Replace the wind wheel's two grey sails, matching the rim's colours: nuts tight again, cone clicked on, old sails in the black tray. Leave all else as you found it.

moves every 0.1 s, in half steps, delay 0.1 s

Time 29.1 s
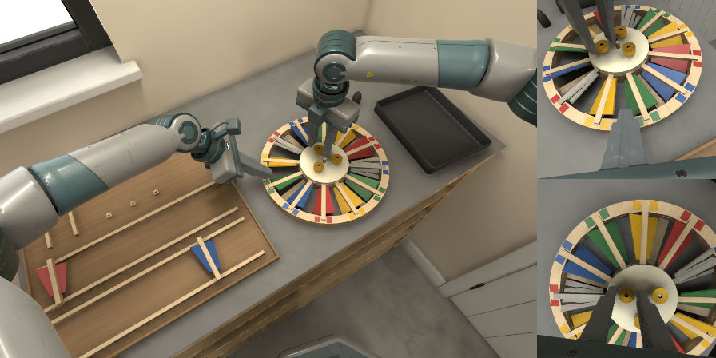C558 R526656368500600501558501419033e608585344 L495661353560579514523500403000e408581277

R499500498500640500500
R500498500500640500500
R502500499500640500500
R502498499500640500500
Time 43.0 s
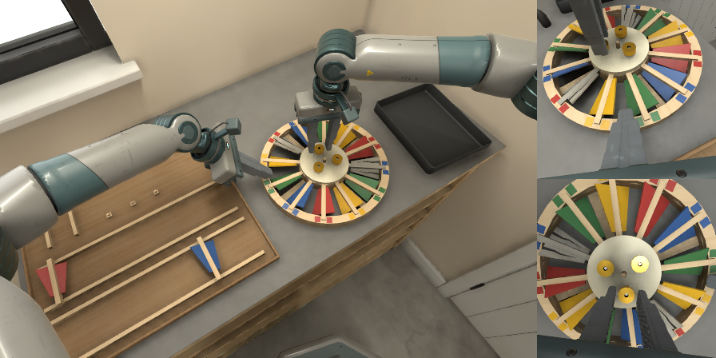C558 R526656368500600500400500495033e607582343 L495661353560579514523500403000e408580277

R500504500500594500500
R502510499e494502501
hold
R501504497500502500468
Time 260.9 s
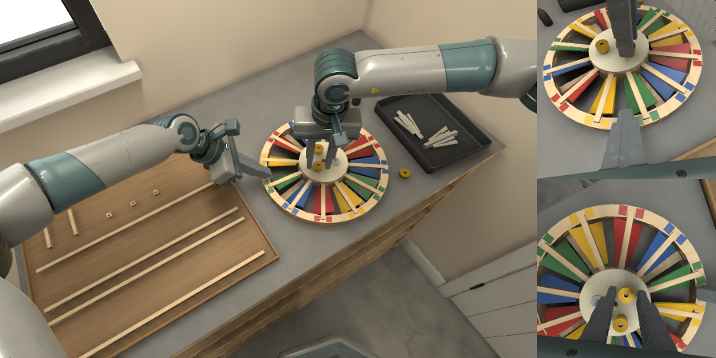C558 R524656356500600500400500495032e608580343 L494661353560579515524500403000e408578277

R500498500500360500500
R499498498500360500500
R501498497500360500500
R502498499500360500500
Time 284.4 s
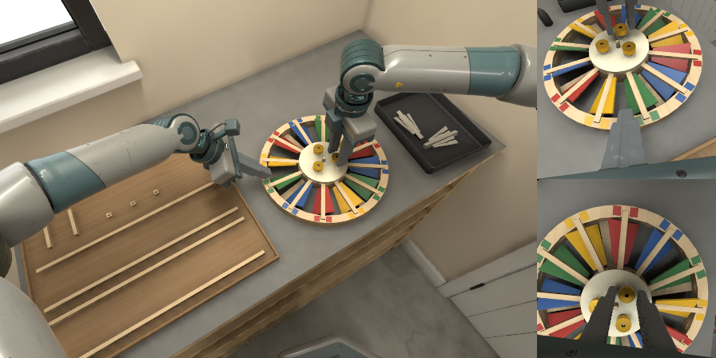C558 R536656361500600500547500412032e619586342 L494661353560579515524500403000e409577277

R502500499500364500500
R500500500500364500500
R499498498499364498500
R499498498499364498500e494496501
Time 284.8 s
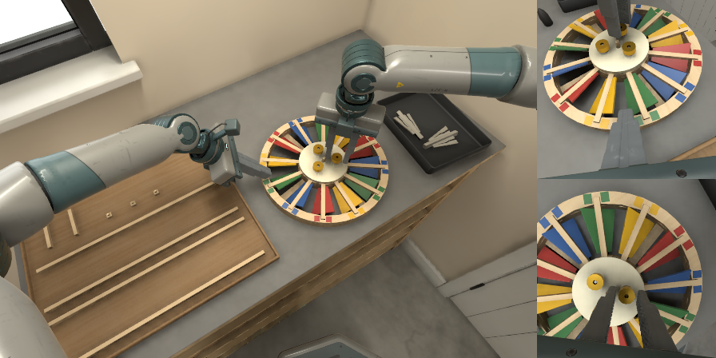C558 R536656361500600500597500475032e619586342 L494661353560579515524500403000e409577277

R501498497500364500500
R502498499500364500500
R502498499500368500500
R500502500500402500500
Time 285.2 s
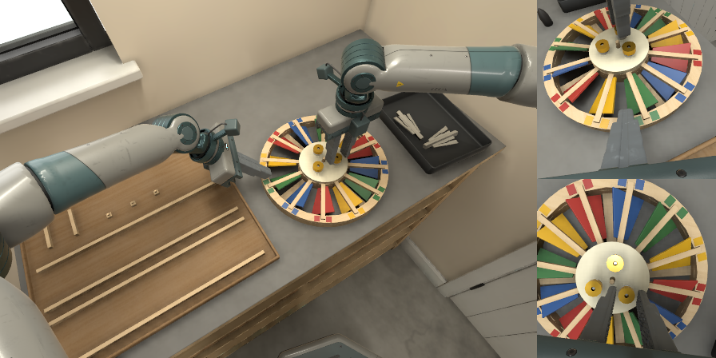C558 R536656361500600500583500555032e619586342 L494661353560579515524500403000e409577277

R499508498500446500500
hold
R501504497500496500468
hold
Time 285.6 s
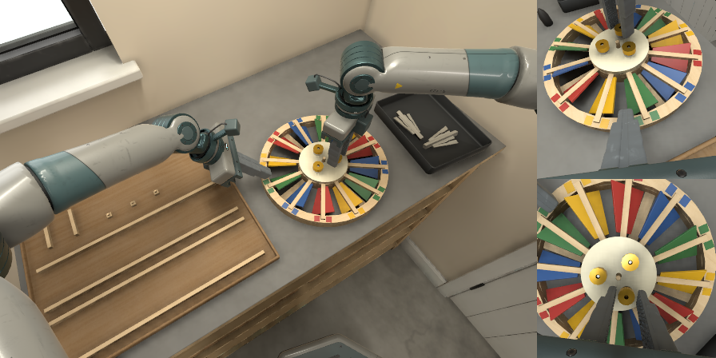C558 R536657361500600500560500580030e619587342 L494661353560579515524500403000e409577277

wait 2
R502500499500504500500
R502500499500538500500
R502500499500582500500
R502500499500618500500e496500502
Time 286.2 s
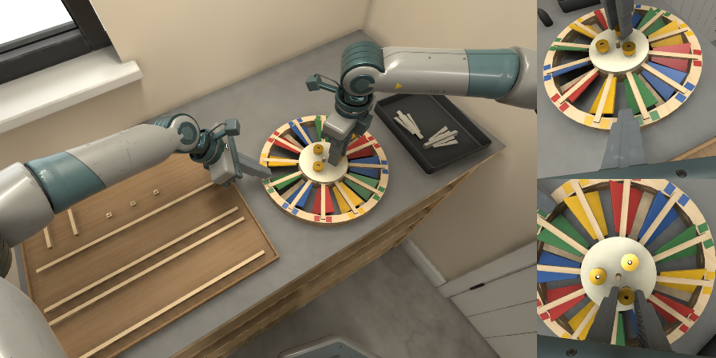C558 R536657361500600500570500572025e619587342 L494661353560579515524500403000e409577277

R501500497500632500500
R501500497500636500500
R501500497500636500500
R499500498500636500500e494498501 Le504508505
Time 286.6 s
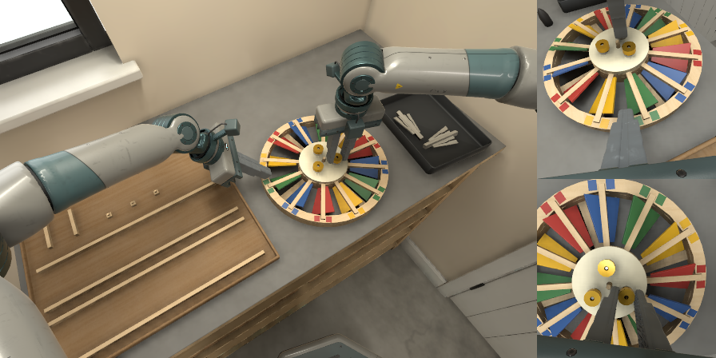C558 R536657361500600500599500511025e619587342 L494661353560579515524500403000e409577277

R499500498500636500500
R499500498500636500500
R499500498500636500500
R499500498500636500500
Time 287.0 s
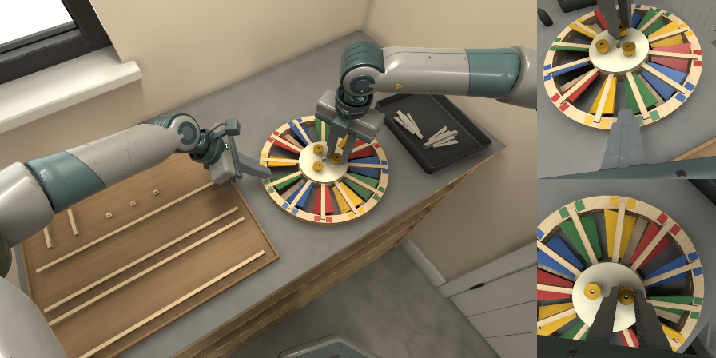C558 R536657361500600500575500434025e619586342 L494661353560579515524500403000e409577277

R499500498500636500500
R499500498500636500500e494498501
R499500498500636500500
R500500500500636500500
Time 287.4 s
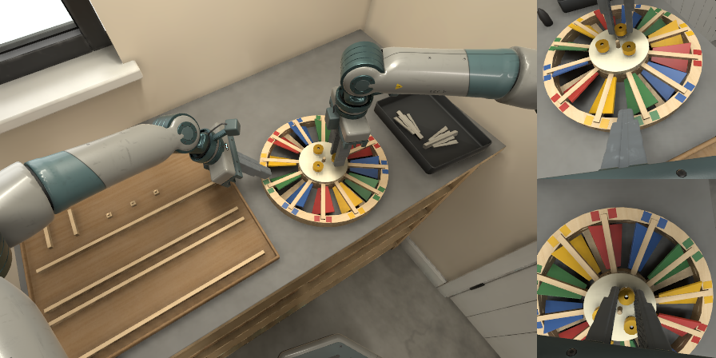C558 R536657361500600500492500400025e619586342 L494661353560579515524500403000e409578277

R500500500500636500500
R500500500500636500500
R500500500500636500500
R500500500500636500500
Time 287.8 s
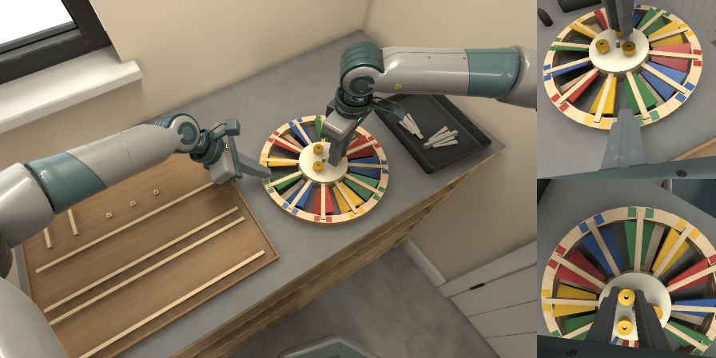C558 R536657361500600500428500431025e619586342 L494661353560579515524500403000e409578277

R500500500500636500500e498500501
R500500500502636499500
R500500500502636499500
R500500500502636499500
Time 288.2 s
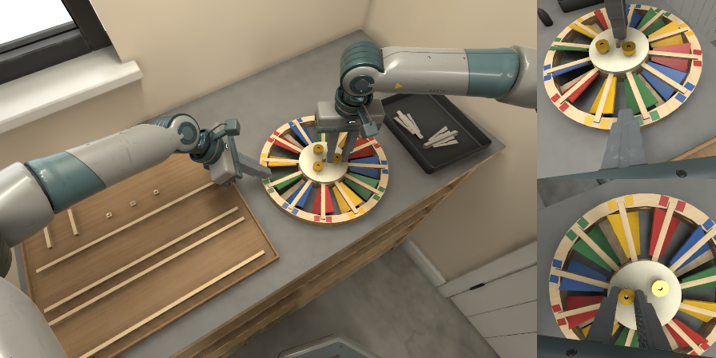C558 R536657361500600500401500517025e619586342 L494661353560579515524500403000e409577277

R500500500502636499500e496500500
R500500500500636500500
R500500500500608500500
R500500500500564500500
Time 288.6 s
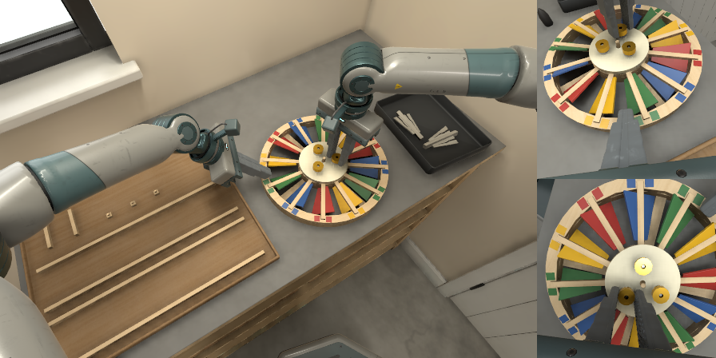C558 R536657361500600500446500584025e619586342 L494661353560579515524500403000e409577277

hold
hold
hold
R502500499500500500510
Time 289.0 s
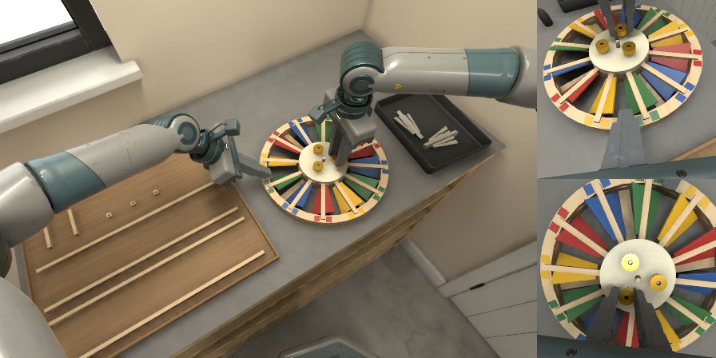C558 R536657361500600500462500592025e619586342 L494661353560579515524500403000e409577277

R502500499500500500507
hold
R499494498
R499488498
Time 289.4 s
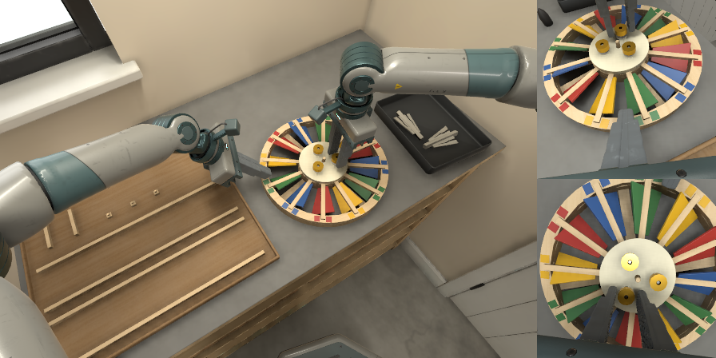C558 R536657361500600500462500593032e619586342 L494661353560579515524500403000e409577277

R499488498500470500500
R502492499500426500500
R502496499500388500500e498500501
R502498499500370500500
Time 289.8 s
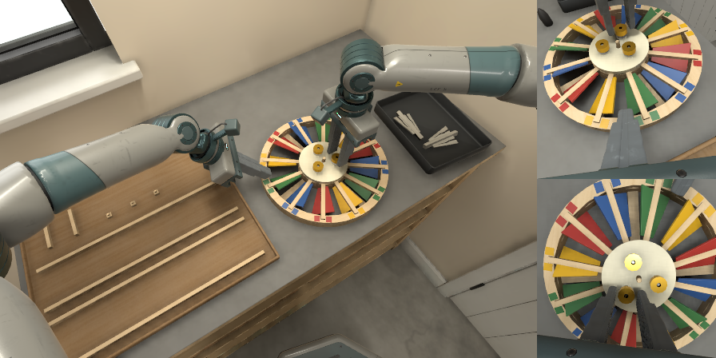C558 R536656361500600500447500585032e619586342 L494661353560579515524500403000e409577277

R499498498500364500500
R499500498500364500500
R499500498501364502500
R499498498501364502500
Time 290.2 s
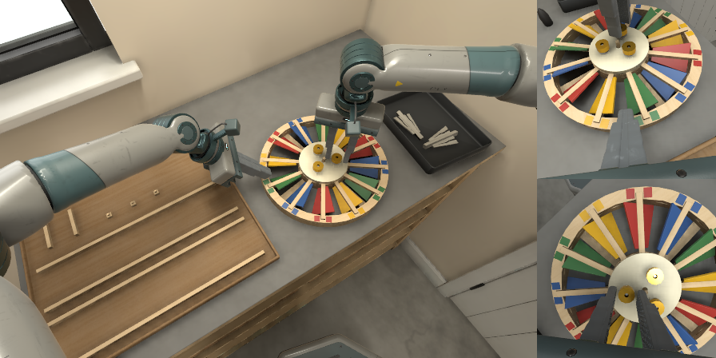C558 R536656361500600500401500510032e619586342 L494661353560579515524500403000e409577278

R501498497500364500500
R502498499500364500500e496496500 Le503506503
R502500499500364500500
R500498500500364500500
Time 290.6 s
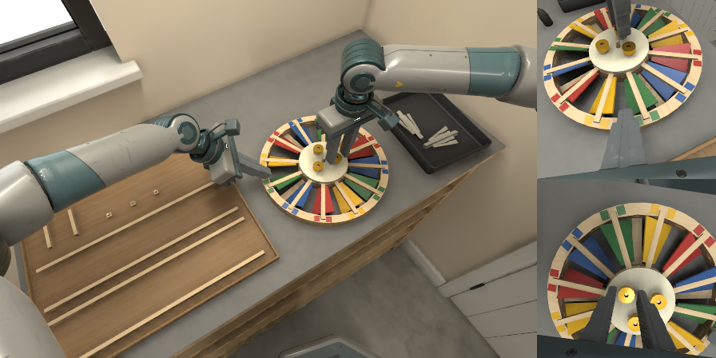C558 R536656361500600500419500441032e619586342 L494661353560579515524500403000e409577277

R499498498500364500500
R499498498500364500500
R501500497500364500500
R501498497500364500500
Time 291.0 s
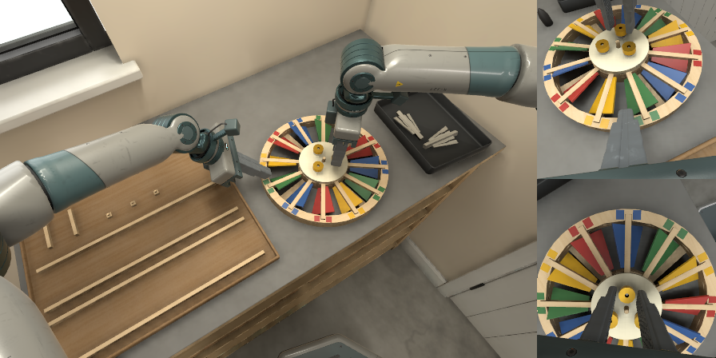C558 R536656361500600500489500401032e619586342 L494661353560579515524500403000e409577277

R501498497500364500500
R500498500500364500500e494500501
R500500500500364500500
R500498500500364500500
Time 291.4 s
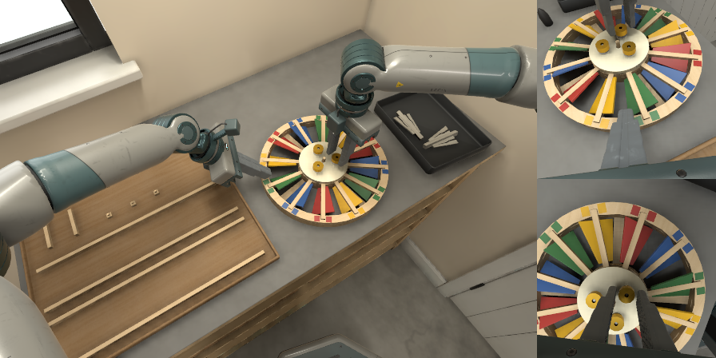C558 R536656361500600500566500425032e619587342 L494661353560579515524500403000e409577277

R501498497500364500500
R501498497500364500500
R501500497500364500500
R502498499500364500500e494498501
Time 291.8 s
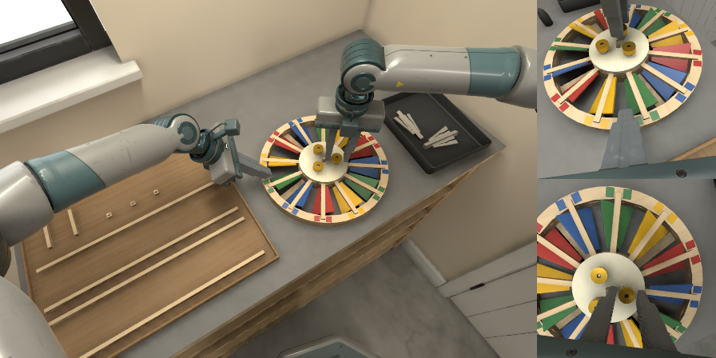C558 R536656361500600500600500508032e619587342 L494661353560579515524500403000e409577277

R502498499500364500500
R502500499502386499500
R499506498502428499500
R499510498
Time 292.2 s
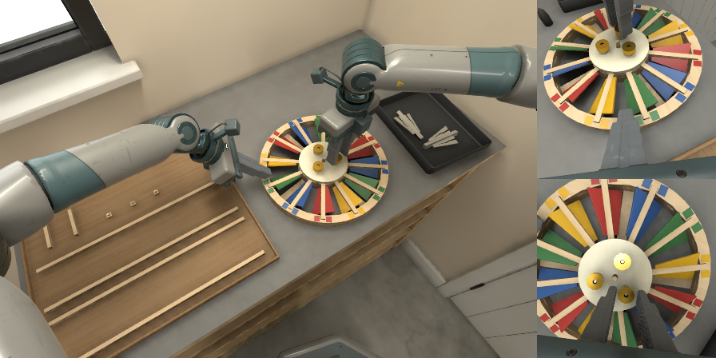C558 R536656361500600500571500571032e620586342 L494661353560579515524500403000e409577277

hold
R499502498500500500468
hold
hold
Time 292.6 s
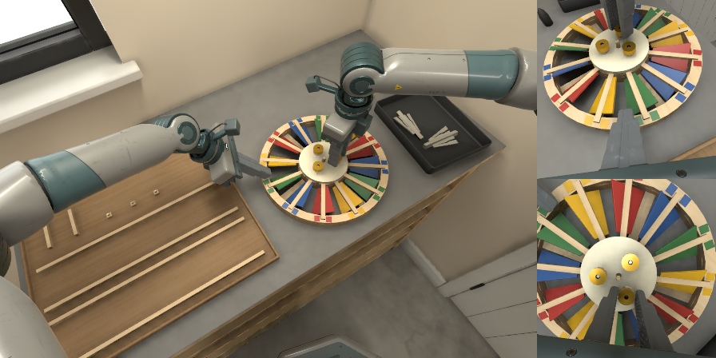C558 R536657361500600500561500580023e619587342 L494661353560579515524500403000e409577277

hold
R502498499500522500500
R502498499500564500500
R502498499500606500500
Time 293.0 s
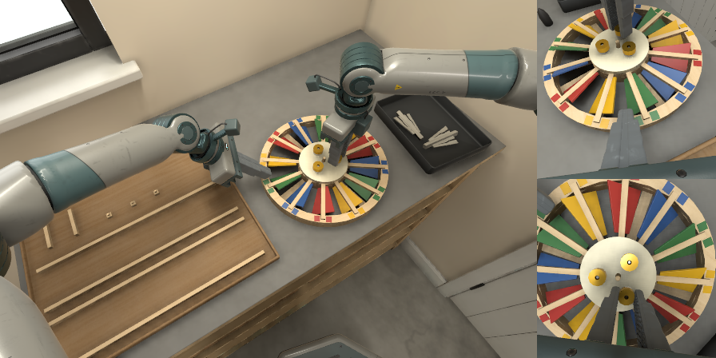C558 R536657361500600500566500575023e619587342 L494661353560579515524500403000e409577277

R501498497500628500500e496500502
R499498498500634500500
R499498498500636500500
R499498498500636500500
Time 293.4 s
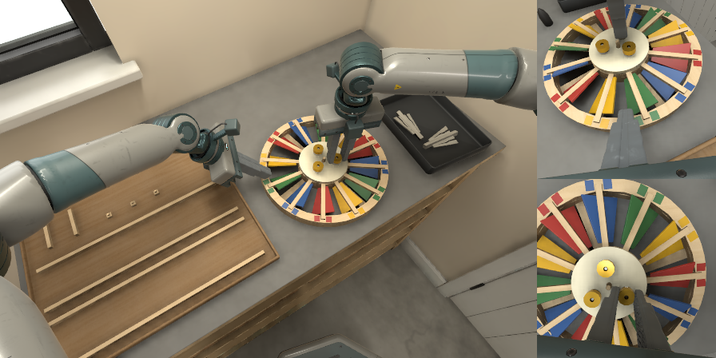C558 R536657361500600500600500509023e619587342 L494661353560579515524500403000e409577277

R499498498501636502500e499502503
R499498498501636502500
R499498498501636502500
R499498498501636502500
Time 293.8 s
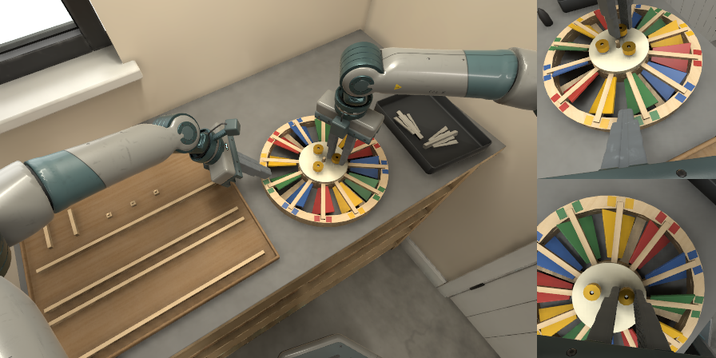C558 R536657361500600500574500432023e619587342 L494661353560579515524500403000e409577277

R499498498501636502500e496500502
R499498498501636502500
R499498498500636500500
R499498498500636500500
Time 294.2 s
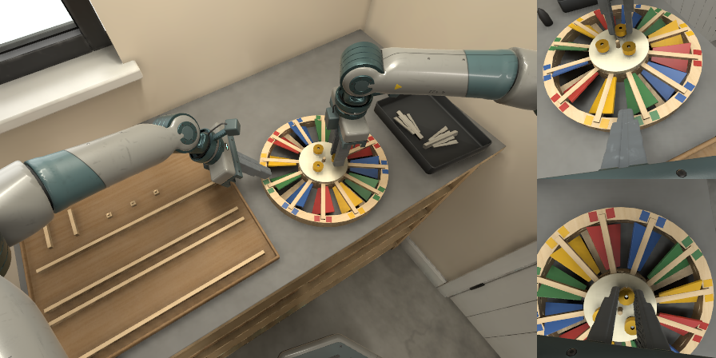C558 R536657361500600500489500401023e619587342 L494661353560579515524500403000e409577277

R500498500502636499500
R500498500502636499500e496498502
R500498500502636499500
R500498500502636499500
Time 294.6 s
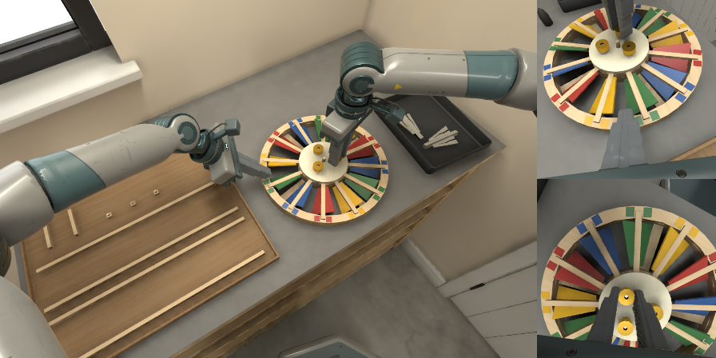C558 R536657361500600500426500433023e619588342 L494661353560579515524500403000e409577277

R500498500502636499500
R500498500502636499500e496500502
R500498500502636499500
R500498500502636499500
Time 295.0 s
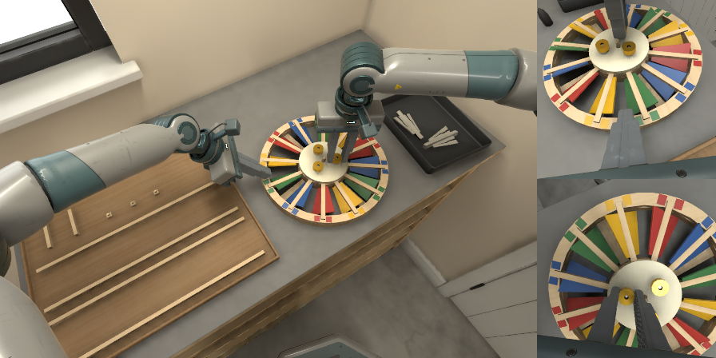C558 R536657361500600500402500519023e619587342 L494661353560579515524500403000e409577277

R500498500502636499500
R500498500500636500500e494498502
R500498500500622500500
R500498500500582500500
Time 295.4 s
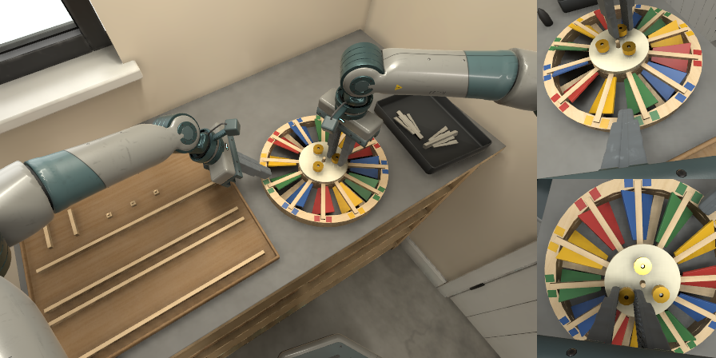C558 R536657361500600500439500579023e619588342 L494661353560579515524500403000e409577277

hold
hold
hold
hold
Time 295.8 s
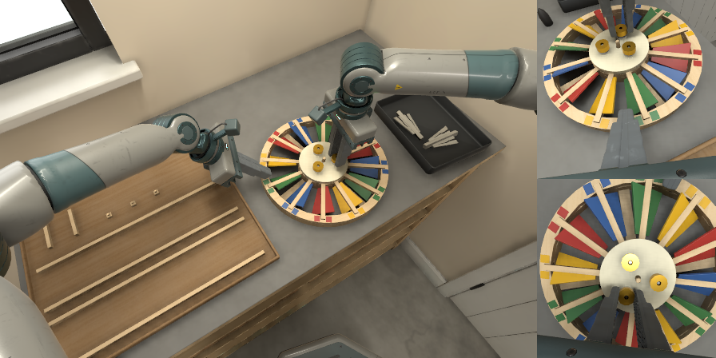C558 R536657361500600500462500592023e619587342 L494661353560579515524500403000e409577277

R500498500500500500510
R500498500500500500509
hold
R501500497
R501498497
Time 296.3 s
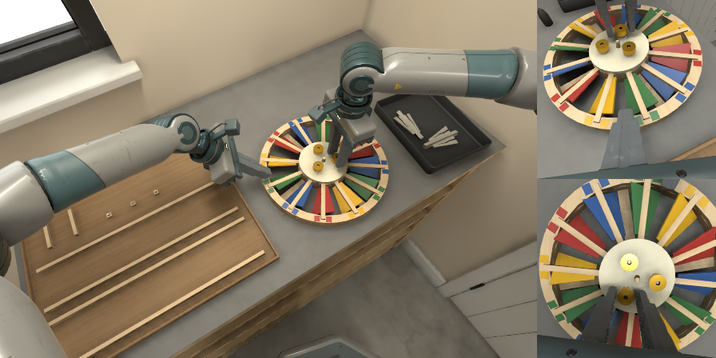C558 R536657361500600500462500592032e619587342 L494661353560579515524500403000e409577277

R501492497
R501486497500486500500
R502488499500444500500
R502494499500402500500
R502498499500374500500
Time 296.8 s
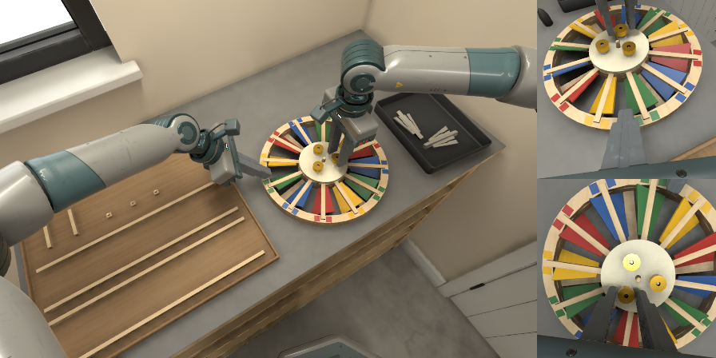C558 R536656361500600500452500588032e619586342 L494661353560579515524500403000e409577277

R501498497500366500500
R499498498500364500500
R499500498502364499500e496498500
R499500498500364500500
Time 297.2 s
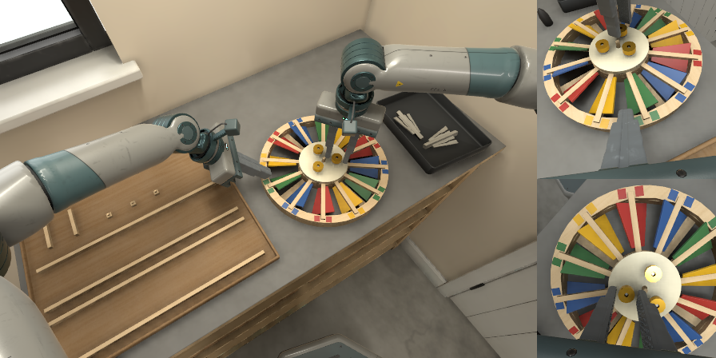C558 R536656361500600500404500528032e619587342 L494661353560579515524500403000e409577277

R501498497500364500500
R501498497500364500500
R502498499500364500500
R502500499500364500500
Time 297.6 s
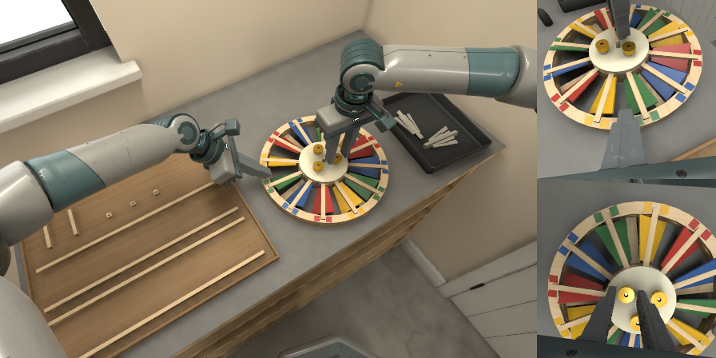C558 R536656361500600500414500448032e619587342 L494661353560579515524500403000e409577277

R500498500500364500500
R499498498500364500500
R499498498500364500500e498496501 Le503506503
R501500497500364500500
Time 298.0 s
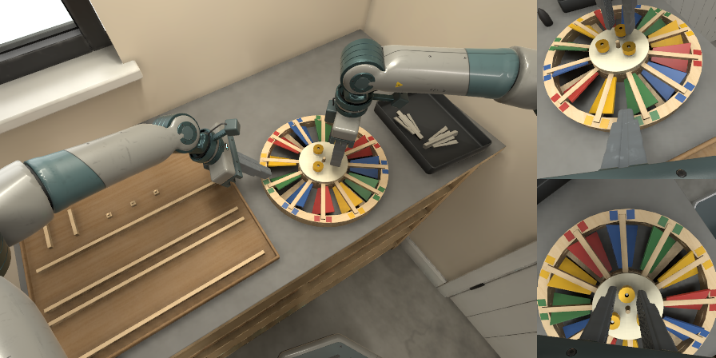C558 R536656361500600500481500402032e619587342 L494661353560579515524500403000e409577277

R502498499500364500500
R502498499500364500500
R500498500500364500500
R499498498500364500500
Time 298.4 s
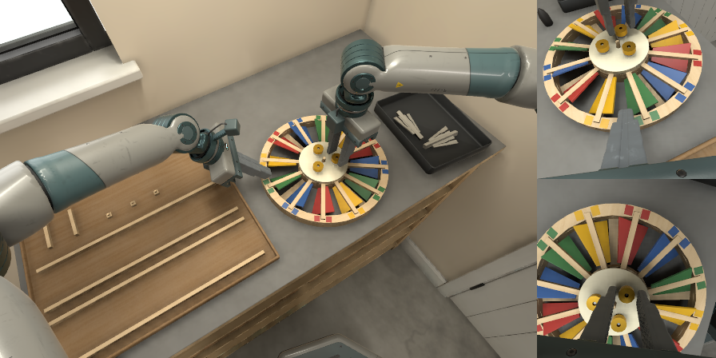C558 R536656361500600500560500420032e619587342 L494661353560579515524500403000e409577277

R499498498500366500500
R501498497500364500500
R502500499499364498500e496500502
R502500499499364498500 Le502514504
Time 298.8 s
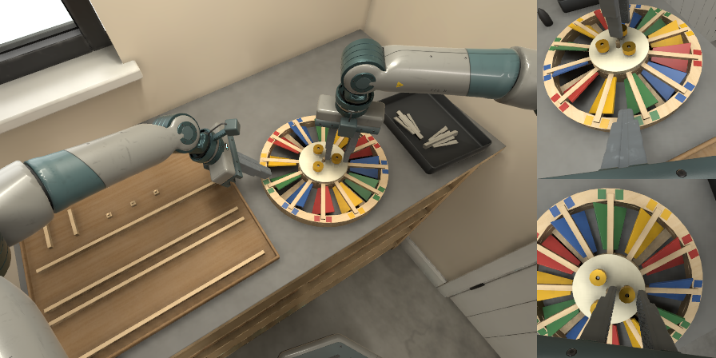C558 R536656361500600500599500489032e619588342 L494661353560579515524500403000e409577277

R499498498500364500500
R501500497500372500500
R501504497500410500500
R502510499
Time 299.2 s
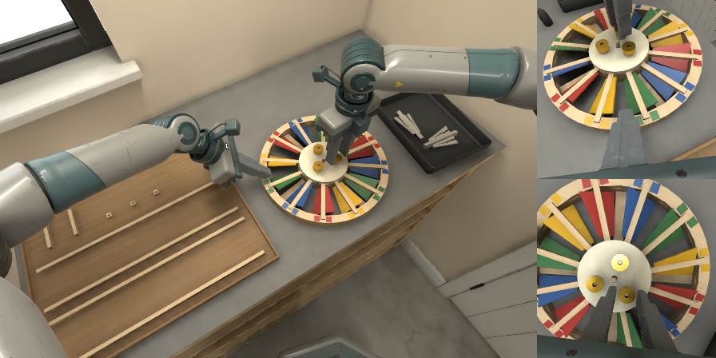C558 R536656361500600500570500572032e619588342 L494661353560579515524500403000e409577277

R499510498500486500500
R499504498500498500468
hold
hold
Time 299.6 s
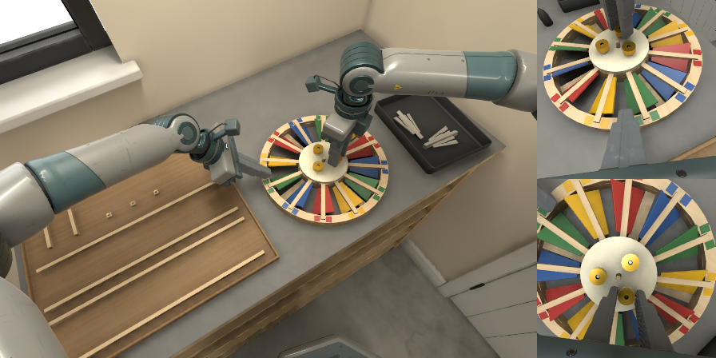C558 R536657361500600500561500579025e619589342 L494661353560579515524500403000e409577277

hold
R502498499502508499500
R502498499502546499500e498494501
R502498499500590500500
R502498499500622500500
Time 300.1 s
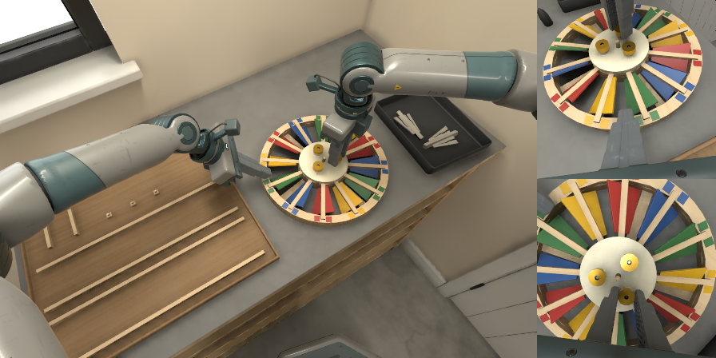C558 R536657361500600500572500569025e619588342 L494661353560579515524500403000e409577277

R501498497500632500500
R499498498500636500500
R499498498500636500500
R499498498500636500500e494496502
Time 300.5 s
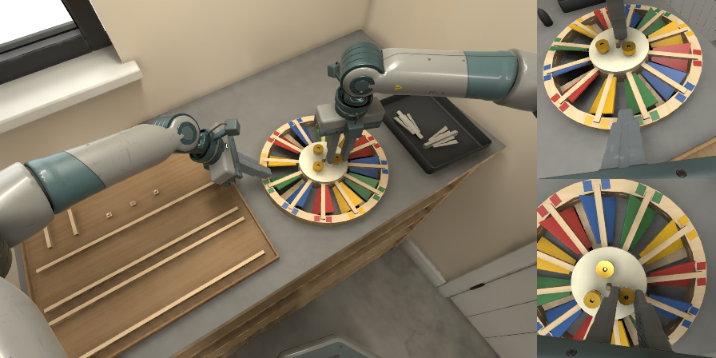C558 R536657361500600500600500497025e619588342 L494661353560579515524500403000e409577277

R499498498500636500500
R499498498500636500500
R499498498500636500500
R499498498500636500500
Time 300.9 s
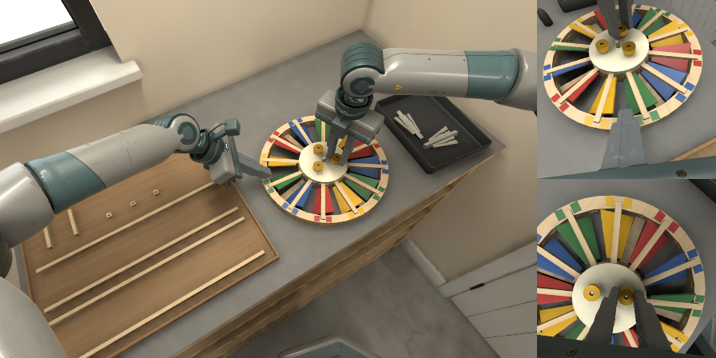C558 R536657361500600500565500424025e619588342 L494661353560579515524500403000e409577277

R499498498500636500500
R499498498500636500500
R499498498500636500500
R500498500500636500500e498498501
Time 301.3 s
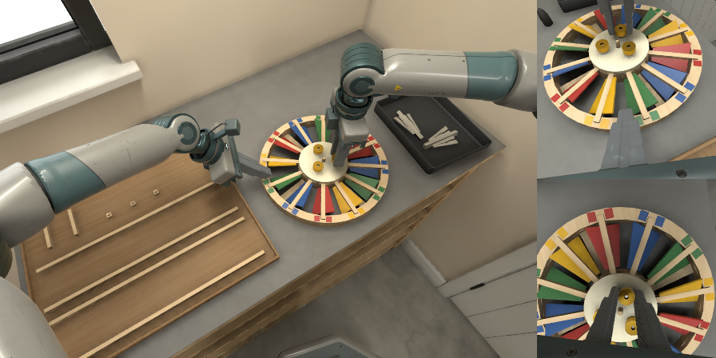C558 R536657361500600500488500401025e619589342 L494661353560579515524500403000e409577277

R500498500500636500500
R500498500500636500500
R500498500500636500500
R500498500500636500500
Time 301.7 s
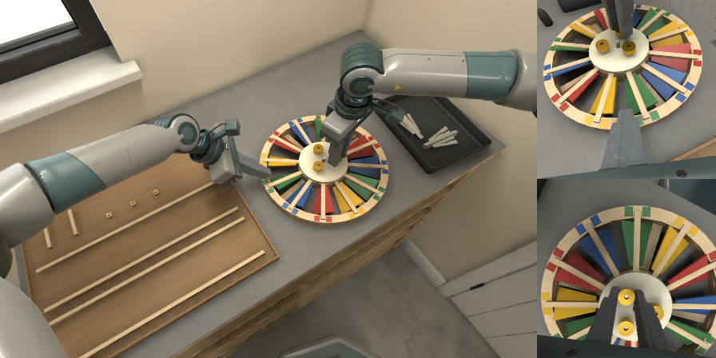C558 R536657361500600500425500434025e619588342 L494661353560579515524500403000e409578277

R500498500502636499500
R500498500502638499500
R500498500502638499500e498498501
R500498500500636500500
